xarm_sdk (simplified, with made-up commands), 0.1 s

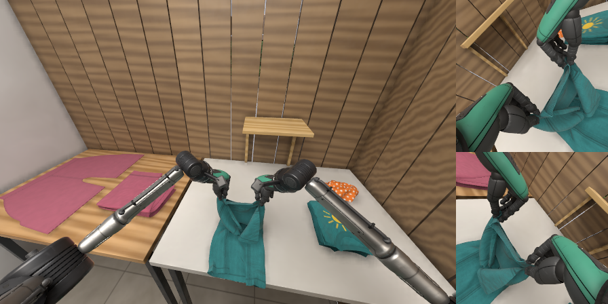R 508 -42 968, -2 4 -100, 89 46 0, 0, tips 15 42 125, 22 54 127, 2 48 126, -13 47 122, -28 49 109. L 518 101 962, -2 -3 -100, -86 51 0, 0, tips 14 -39 125, 22 -52 126, 1 -50 126, -13 -47 122, -27 -49 109. Base. Camera 116 14 1393, 85 13 -50, 15 -99 -1
right.set_servo_cartesian([507.8, -41.7, 967.5, -180.0, -2.4, 117.4])
right.set_gripper_position(0)
right.move_thumb(15.2, 41.6, 124.9)
right.move_index(21.9, 54.4, 126.7)
right.move_middle(1.8, 48.4, 126.0)
right.move_ring(-12.7, 47.3, 122.0)
right.move_little(-27.8, 48.9, 109.3)
left.set_servo_cartesian([518.0, 101.3, 962.1, 180.0, -2.0, -120.7])
left.set_gripper_position(0)
left.move_thumb(14.0, -39.3, 125.1)
left.move_index(21.8, -51.7, 126.1)
left.move_middle(1.4, -50.2, 125.7)
left.move_ring(-12.5, -47.1, 121.5)
left.move_little(-27.2, -48.8, 109.2)
base.move(0.0, 0.0, 0.0)

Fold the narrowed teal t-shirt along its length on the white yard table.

right.set_servo_cartesian([509.6, -41.8, 966.5, -179.8, -2.5, 117.5])
right.move_thumb(21.0, 80.4, 102.5)
right.move_index(19.0, 29.5, 114.9)
right.move_middle(5.7, 36.8, 119.1)
left.set_servo_cartesian([519.7, 101.4, 961.1, 179.8, -2.0, -120.7])
left.move_thumb(20.6, -80.2, 102.2)
left.move_index(18.0, -26.6, 113.8)
left.move_middle(5.2, -38.1, 119.1)
left.move_ring(-12.5, -47.1, 121.6)
left.move_little(-27.1, -48.8, 109.2)
base.move(30.7, 0.0, 0.0)
